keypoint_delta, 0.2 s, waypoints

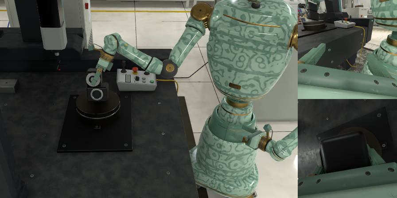R -240 890 1384, -44 86 -27, -3 28 96, 80. L 448 1031 1195, -70 7 71, 70 27 66, 110. Camera 1093, 2 58 81, 100 -3 0

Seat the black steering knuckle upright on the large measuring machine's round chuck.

R502501475500520532501493518 L500499500501501500501500500
